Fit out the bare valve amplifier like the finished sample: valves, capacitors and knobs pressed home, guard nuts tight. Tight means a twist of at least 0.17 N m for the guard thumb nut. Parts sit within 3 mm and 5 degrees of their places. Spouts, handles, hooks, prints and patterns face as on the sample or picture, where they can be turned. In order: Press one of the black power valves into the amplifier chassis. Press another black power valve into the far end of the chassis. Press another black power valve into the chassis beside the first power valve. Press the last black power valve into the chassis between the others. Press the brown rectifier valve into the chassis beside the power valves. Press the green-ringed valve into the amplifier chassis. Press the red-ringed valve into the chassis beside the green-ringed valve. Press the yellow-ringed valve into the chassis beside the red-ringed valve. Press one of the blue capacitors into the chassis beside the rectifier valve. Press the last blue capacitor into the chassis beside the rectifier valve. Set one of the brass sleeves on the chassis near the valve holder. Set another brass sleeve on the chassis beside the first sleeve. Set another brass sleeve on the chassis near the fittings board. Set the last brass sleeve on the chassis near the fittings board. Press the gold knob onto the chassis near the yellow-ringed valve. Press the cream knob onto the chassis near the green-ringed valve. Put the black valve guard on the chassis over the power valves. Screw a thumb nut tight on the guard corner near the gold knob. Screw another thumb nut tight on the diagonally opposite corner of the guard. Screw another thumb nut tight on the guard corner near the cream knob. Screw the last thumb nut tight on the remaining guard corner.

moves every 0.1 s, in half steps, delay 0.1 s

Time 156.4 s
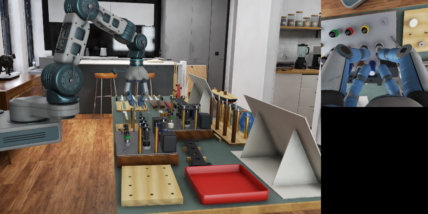C513 R474565576500600499567501574029t500476658i524500658m500524657r476500657e430471528

R484504611500494500500
R484504609
R484504609502496499500
R484506611502494499500e512530579
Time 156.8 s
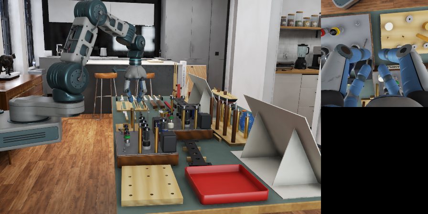C513 R471566600499600499564501577029t500476658i524500658m500524657r476500657e434474545

R484506611502494500500
R484510609500494500500
R485516607500494498500
R484536599502494499500
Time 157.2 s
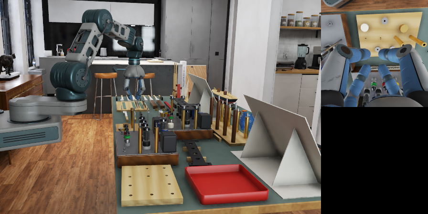C513 R468567623499600499561501579029t500476658i524500658m500524657r476500657e436481563

R488552585
R493562556502498500500
R495558528
R499534506
